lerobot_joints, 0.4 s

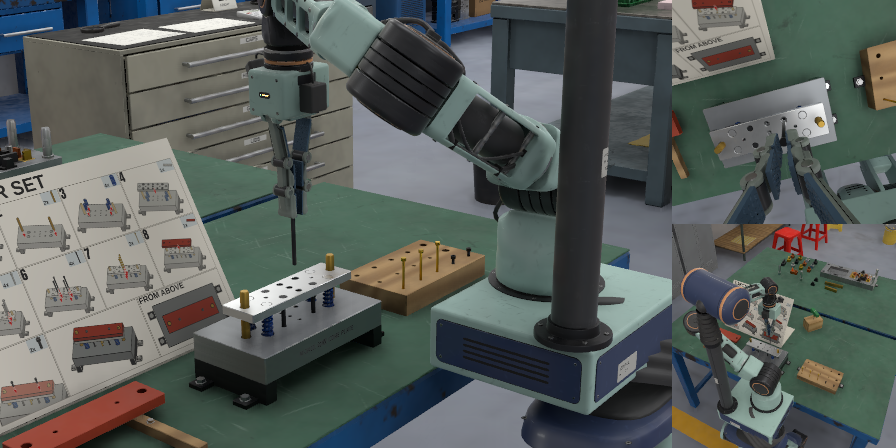R joints -96 64 -115 122 55 95 -33, 334 150 1039, 0 0 -100, 0 -100 0, 8. Torso joints 320. Base. Camera -624 1220 1484, 60 -73 -32, -77 -63 -1
{"j1.pos": -95.8, "j2.pos": 63.8, "j3.pos": -115.1, "j4.pos": 121.5, "j5.pos": 54.6, "j6.pos": 95.2, "j7.pos": -33.4, "grip.pos": 6, "t1.pos": 320.4, "forward.pos": 0.0, "left.pos": 0.0, "turn_left.pos": 0.0}

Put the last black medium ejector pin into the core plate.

{"j1.pos": -95.9, "j2.pos": 64.8, "j3.pos": -112.6, "j4.pos": 123.8, "j5.pos": 56.6, "j6.pos": 92.9, "j7.pos": -33.9, "grip.pos": 0, "t1.pos": 320.4, "forward.pos": 0.1, "left.pos": 0.1, "turn_left.pos": 0.0}
